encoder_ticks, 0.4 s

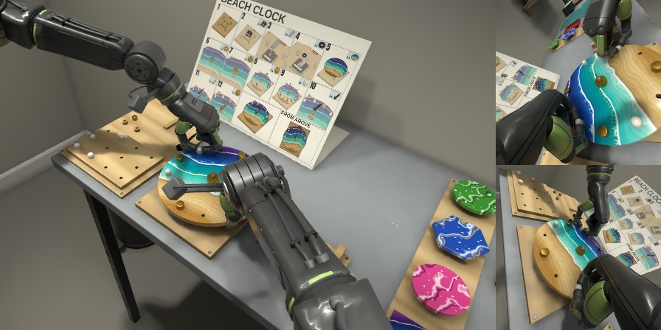R joints 100 31 -104 104 84 -43 19, 471 1 35, 1 1 -100, 52 85 1, 1, tips 18 35 105, 18 58 108, 7 45 63, -10 43 56, -22 42 51. L joints 108 52 -116 100 100 -39 -3, 521 183 33, 1 0 -100, -68 73 0, 1, tips 18 -35 106, 18 -58 108, 7 -45 63, -10 -43 56, -22 -42 51. Torso joints 337. Base. Camera 204 -349 571, 48 56 -68, 79 -61 6
3183,2400,867,3234,3006,1557,2264,1,18,35,105,18,58,108,7,45,63,-10,43,56,-22,42,51,3273,2636,729,3186,3191,1599,2014,1,18,-35,106,18,-58,108,7,-45,63,-10,-43,56,-22,-42,51,337,0,0,2048

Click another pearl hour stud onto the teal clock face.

3177,2398,863,3233,3003,1556,2265,0,19,50,98,22,42,98,7,45,63,-10,43,56,-21,41,52,3267,2632,728,3183,3190,1599,2013,0,20,-50,97,22,-41,98,7,-45,63,-10,-44,56,-22,-42,52,336,0,0,2048
